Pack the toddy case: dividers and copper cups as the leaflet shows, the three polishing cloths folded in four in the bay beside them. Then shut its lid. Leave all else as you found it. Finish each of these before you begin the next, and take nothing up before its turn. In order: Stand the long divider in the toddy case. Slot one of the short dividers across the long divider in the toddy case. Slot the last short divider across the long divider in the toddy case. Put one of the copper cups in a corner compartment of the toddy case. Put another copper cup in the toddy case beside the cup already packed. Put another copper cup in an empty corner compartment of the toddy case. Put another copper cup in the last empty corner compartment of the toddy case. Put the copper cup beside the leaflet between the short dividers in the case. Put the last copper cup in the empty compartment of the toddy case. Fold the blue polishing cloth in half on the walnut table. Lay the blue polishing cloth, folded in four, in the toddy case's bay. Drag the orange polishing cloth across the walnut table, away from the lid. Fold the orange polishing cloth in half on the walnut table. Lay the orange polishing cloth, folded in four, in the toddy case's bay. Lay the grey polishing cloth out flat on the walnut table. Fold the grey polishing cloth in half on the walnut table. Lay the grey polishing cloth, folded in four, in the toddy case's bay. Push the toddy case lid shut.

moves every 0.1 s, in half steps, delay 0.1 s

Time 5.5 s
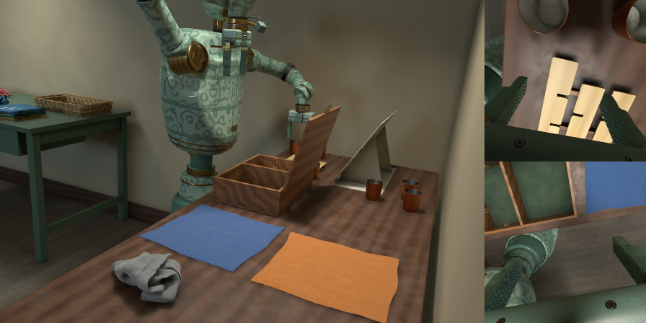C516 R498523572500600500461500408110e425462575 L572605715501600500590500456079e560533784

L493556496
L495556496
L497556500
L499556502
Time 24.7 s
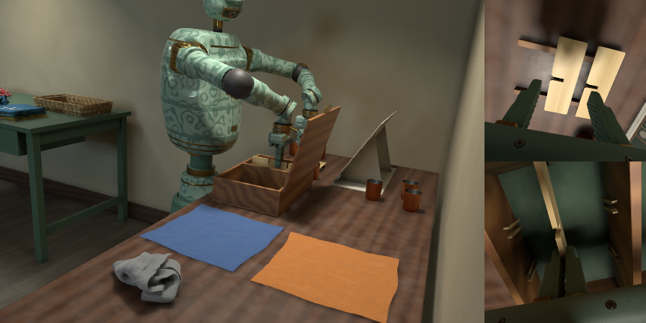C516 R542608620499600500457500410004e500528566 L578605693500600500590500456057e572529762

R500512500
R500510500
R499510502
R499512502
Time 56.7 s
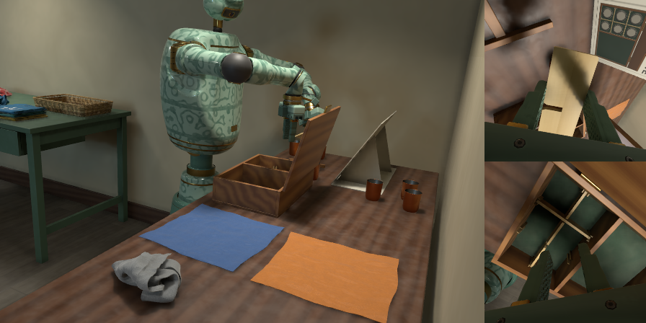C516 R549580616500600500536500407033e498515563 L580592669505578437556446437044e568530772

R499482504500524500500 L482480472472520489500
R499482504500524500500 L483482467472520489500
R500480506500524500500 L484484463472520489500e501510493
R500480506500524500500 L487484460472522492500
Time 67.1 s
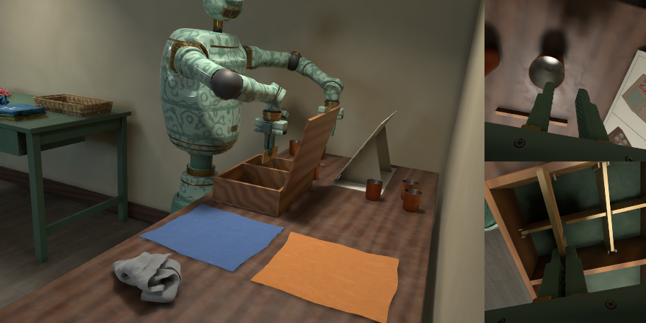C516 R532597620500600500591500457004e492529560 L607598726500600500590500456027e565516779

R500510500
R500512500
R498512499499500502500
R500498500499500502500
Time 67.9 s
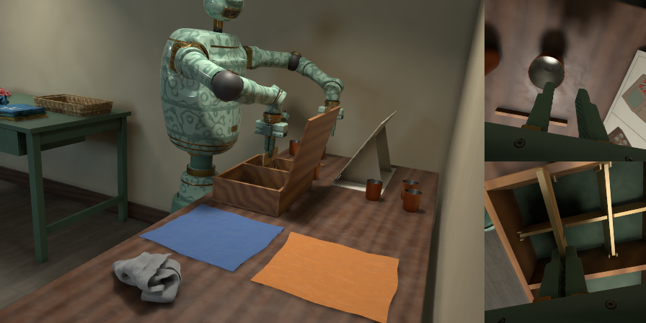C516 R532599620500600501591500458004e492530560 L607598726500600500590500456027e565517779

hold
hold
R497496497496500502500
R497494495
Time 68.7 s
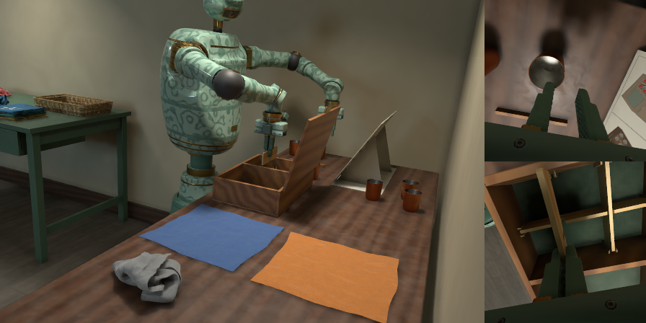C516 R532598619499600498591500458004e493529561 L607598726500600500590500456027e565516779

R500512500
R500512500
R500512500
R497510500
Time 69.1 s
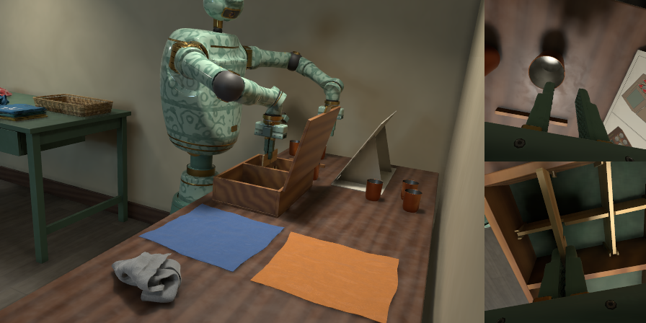C516 R532601619499600498591500458004e493530561 L607598726500600500590500456027e565516779

R497510500
R500510500
R500512500
R500512500
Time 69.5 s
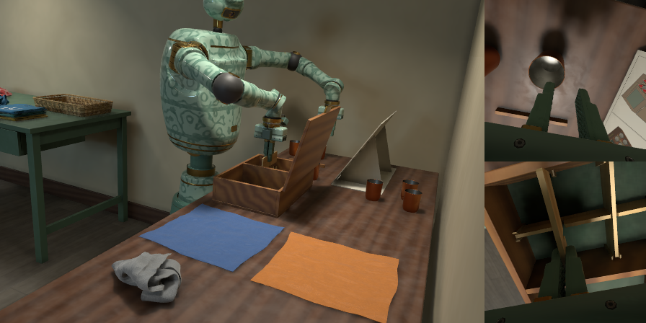C516 R532603619499600498591500458004e493532561 L607598726500600500590500456027e565516779

R499512502
R499510502
R498510499
R498512499
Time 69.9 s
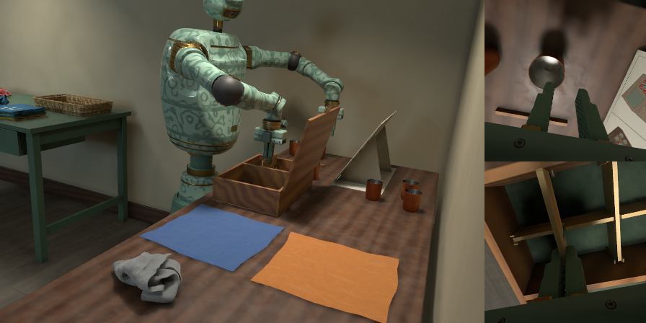C516 R532606620499600498591500458004e492533562 L607598726500600500590500456027e565516779

R500512500
R500512500
R500510500
R499510502
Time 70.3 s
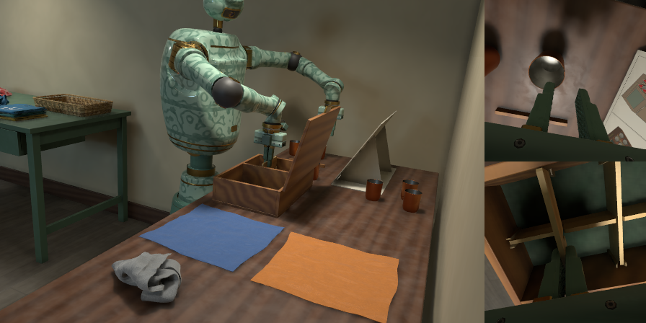C516 R532608619499600498591500458004e492535562 L607598726500600500590500456027e565516779

R500512500
R500512500
R500510500
R500510500
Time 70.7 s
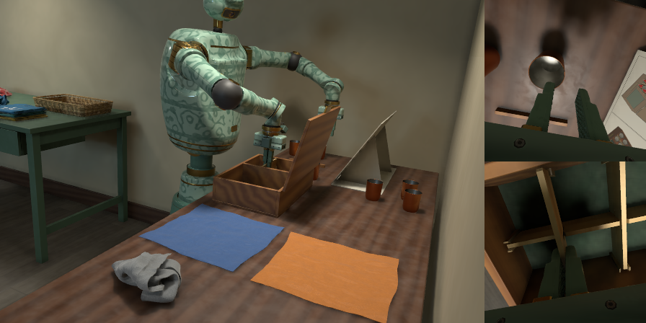C516 R532611620499600498591500458004e492537563 L607598726500600500590500456027e565516779

R500512500
R498512499
R498512499
R500510500
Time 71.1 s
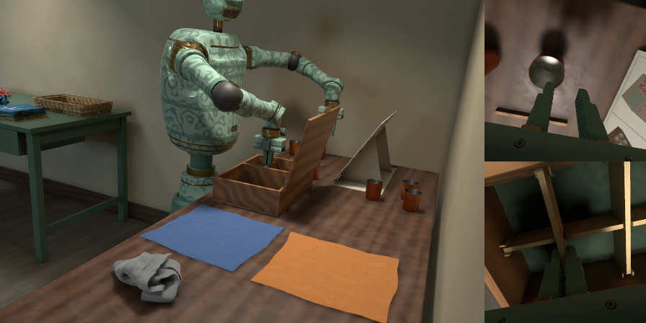C516 R532614619499600498591500458004e492538563 L607598726500600500590500456027e565516779

R500510500
R500512500
R500512500
R500510500
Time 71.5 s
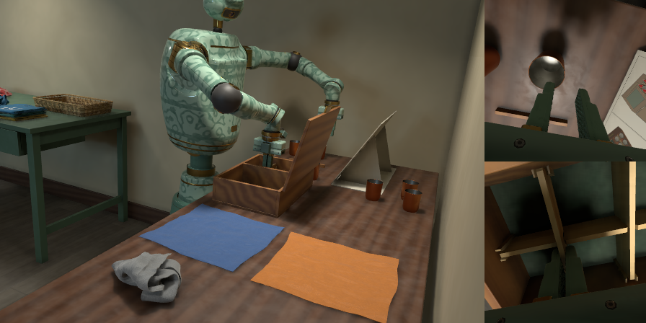C516 R532616620499600498591500458004e492540563 L607598726500600500590500456027e565516779

R501510498
R501512498
R501510498
R500496500
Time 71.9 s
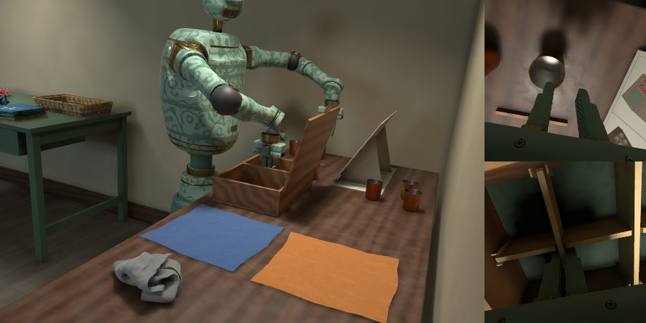C516 R532618620499600498591500458004e491541564 L607598726500600500590500456027e565516779

hold
R500494500
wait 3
R500502500
R500506500
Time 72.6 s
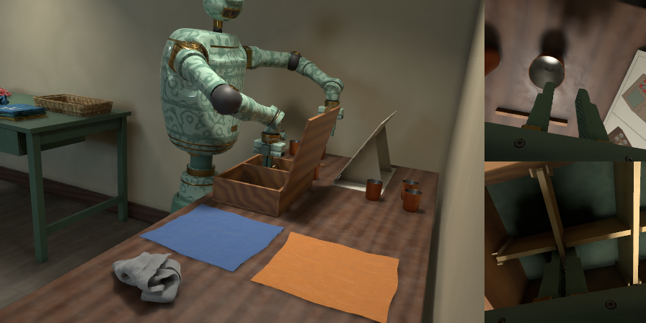C516 R532617620499600498591500458004e492540564 L607598726500600500590500456027e565516779

R501510498
R501512498
R500514497
hold
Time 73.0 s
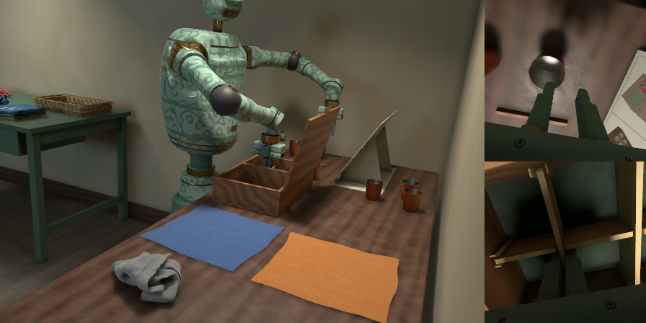C516 R532618620499600499591500458004e491541564 L607597726500600500590500456027e565516779

R500512497
hold
R500510497
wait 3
R500500500500500500500
hold
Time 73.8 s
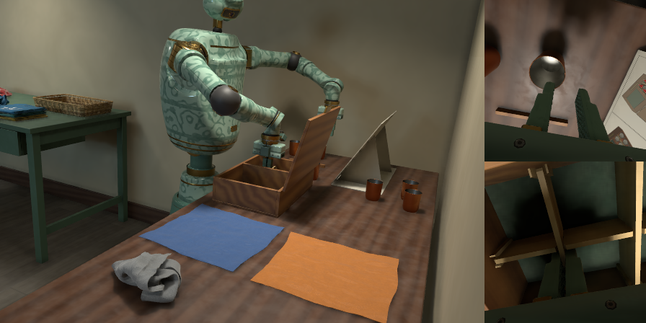C516 R532618620499600499591500458004e491541564 L607598726500600500590500456027e565517779

hold
hold
hold
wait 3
R500500500500500500520
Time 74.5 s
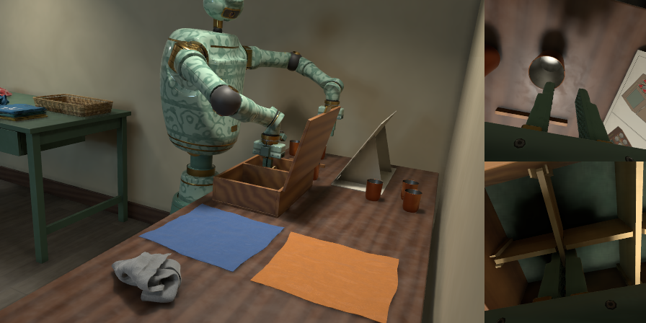C516 R532618620499600499591500458004e491541564 L607598726500600500590500456027e565516779

hold
R497500500
hold
hold
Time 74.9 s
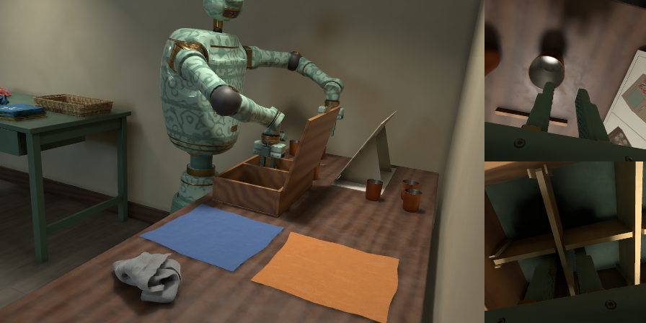C516 R532618620499600499591500458024e491541564 L607598726500600500590500456027e565516779

hold
R500490500
R501476498
R501454498
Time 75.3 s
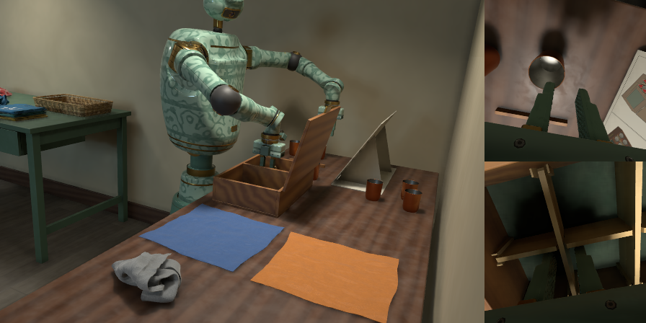C516 R532616619499600499591500458024e491540563 L607598726500600500590500456027e565516779

R500436500500502500500
R503424505501502498500
R509424511
R524438521
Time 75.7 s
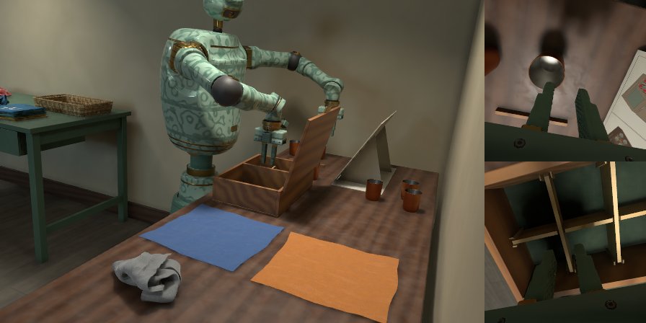C516 R533602620500600499590500457024e493531561 L607598726500600500590500456027e565516779

R541458532
R556480545
R568492553
R573498557
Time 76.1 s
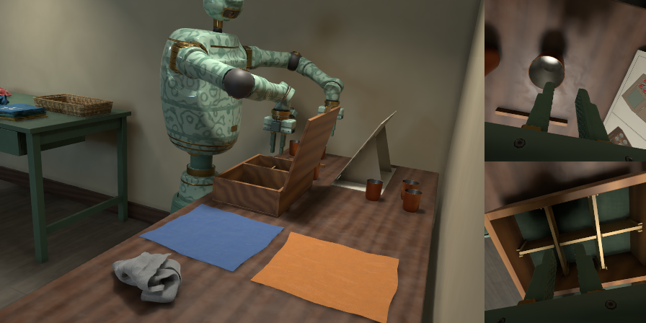C516 R544596629499600499590500457024e504528569 L607598726500600500590500456027e565516779

R574498558
R574498558
R574500558
R574500558500500497500
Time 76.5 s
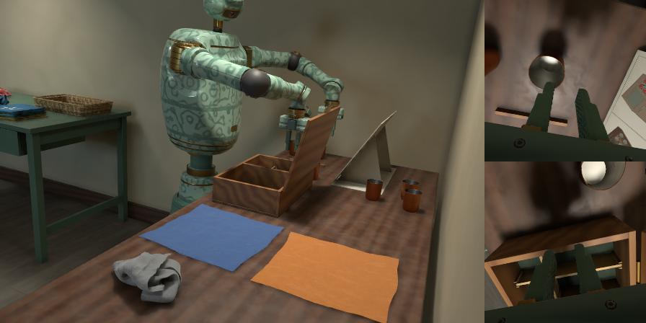C516 R559596641499600499590501457024e516528584 L607598726500600500590500456027e565516779

R573500557
R561504549
R545510536
R526518519
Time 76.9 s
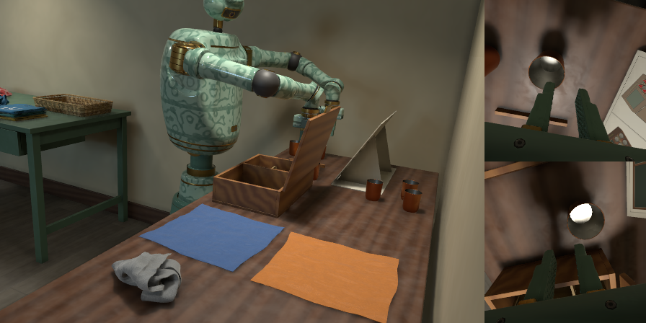C516 R572597651499600499590501457024e523530598 L607598726500600500590500456027e565516779

R510524506
R500518500
hold
hold
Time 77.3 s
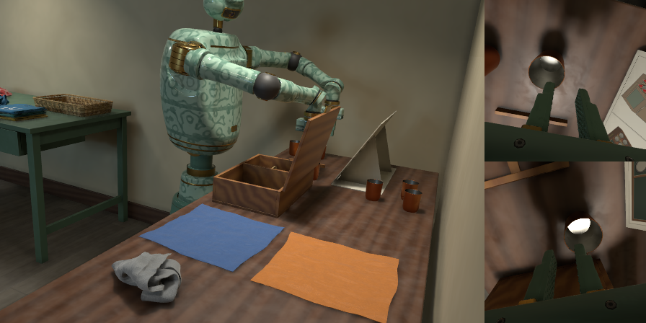C516 R573600652499600499590500457024e523532600 L607598726500600500590500456027e565516779

hold
R500506500 L497508500
R500514500501500498500 L497516500
R500522500 L497528500
R500528500 L497534500500498500500
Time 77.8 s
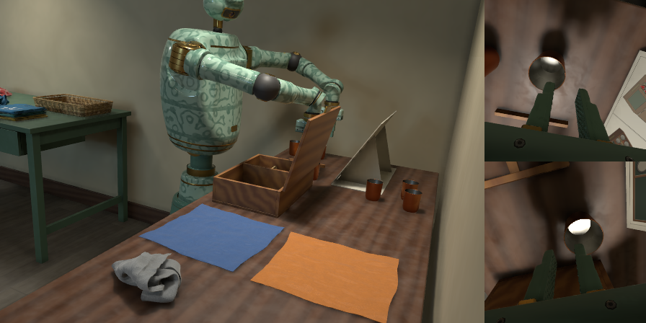C516 R573603652500600500590500457024e523534600 L607600726500600500590500456027e565518779

R500532500 L497538500
R498532499 L497540500
R498530499 L497540500
R498530499 L497536500
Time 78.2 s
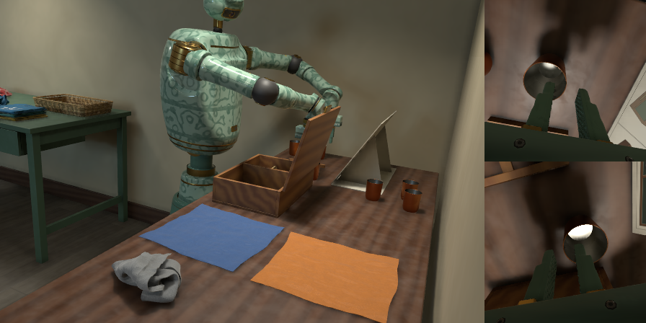C516 R573609652500600500590500457024e522538602 L607608727500600500590500456027e566522777

R500524500 L498528499
R500516500 L500518500
L500508500
hold
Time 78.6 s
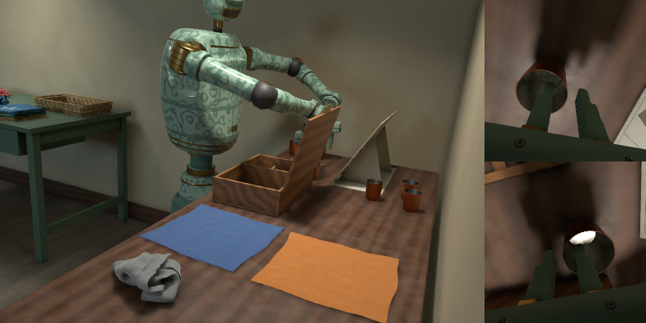C516 R573614651500600500590500457024e522540603 L607614727500600500590500456027e567524776

hold
hold
R500500500500500500495 L499500502500498500495
hold
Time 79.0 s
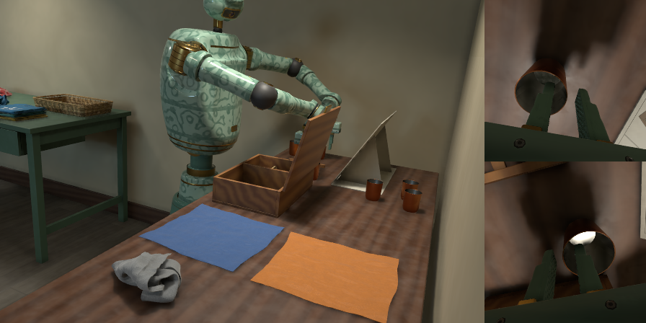C516 R573614651500600500590500457019e522540603 L607614726500600500590500457022e567524776

R499500502501500498495 L500498500500500500495
hold
R498498499500500500496 L498498499501500498495
hold
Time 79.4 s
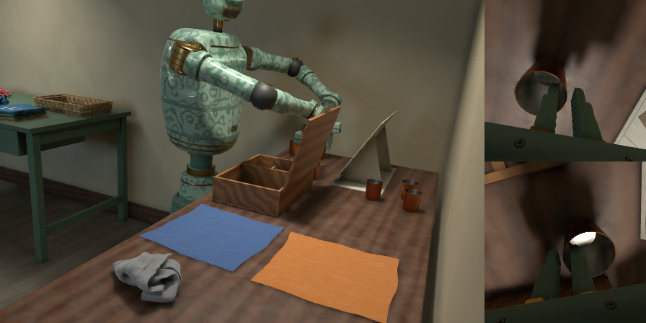C516 R573614651501600500590500457009e521540602 L607614726500600500590500457012e567524776

R500498500500500500497 L499500502500500500497
hold
R499500502500500500497 L500500500500500500497
hold
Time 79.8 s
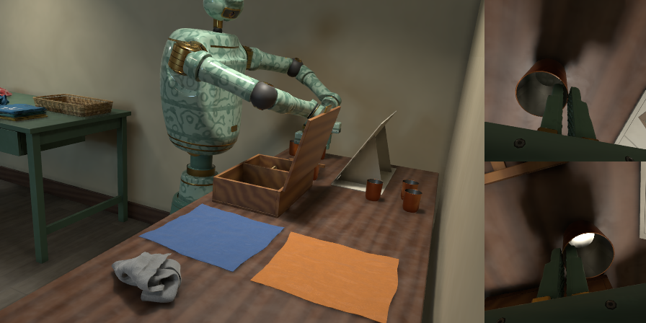C516 R573613651501600500590499457005e522540602 L607614727500600500590500457005e567524776

hold
R498502499500500500505
hold
hold
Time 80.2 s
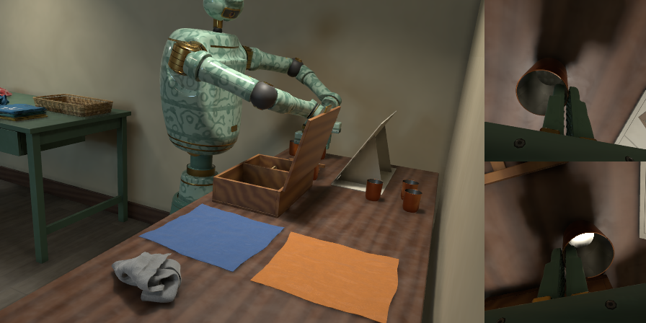C516 R573614651501600500590499457004e521540602 L607614727500600500590500457005e567524776

hold
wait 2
R500500500
hold
hold
